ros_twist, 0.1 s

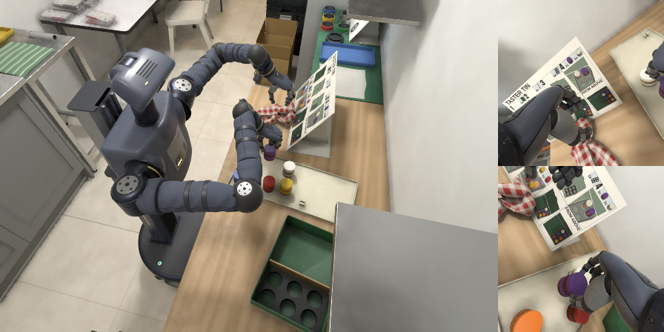R 437 134 138, 5 -13 -99, 93 37 0, 28, tips 15 17 124, 15 75 125, 6 45 63, -10 42 56, -22 42 51. L 450 330 205, 0 0 -100, -100 0 0, 40, tips 15 -19 124, 21 -74 125, 4 -75 125, -12 -75 122, -28 -77 109. Base. Camera 470 -594 1002, -10 58 -81, 99 16 0

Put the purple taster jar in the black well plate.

right_twist: {linear: {x: 0.029, y: -0.115, z: 0.005}, angular: {x: 0.00, y: 0.00, z: 0.00}}
right_gripper: {position: 0.013}
right_thumb: {thumb_x: 0.000, thumb_y: 0.000, thumb_z: 0.000}
right_index: {index_x: 0.000, index_y: 0.000, index_z: 0.000}
right_middle: {middle_x: 0.000, middle_y: 0.000, middle_z: 0.000}
right_ring: {ring_x: 0.000, ring_y: 0.000, ring_z: 0.000}
right_little: {little_x: 0.000, little_y: 0.000, little_z: 0.000}
left_twist: {linear: {x: 0.000, y: 0.000, z: 0.000}, angular: {x: 0.00, y: 0.00, z: 0.00}}
left_gripper: {position: 0.040}
left_thumb: {thumb_x: 0.000, thumb_y: 0.000, thumb_z: 0.000}
left_index: {index_x: 0.000, index_y: 0.000, index_z: 0.000}
left_middle: {middle_x: 0.000, middle_y: 0.000, middle_z: 0.000}
left_ring: {ring_x: 0.000, ring_y: 0.000, ring_z: 0.000}
left_little: {little_x: 0.000, little_y: 0.000, little_z: 0.000}
cmd_vel: {linear: {x: 0.000, y: 0.000}, angular: {z: 0.00}}
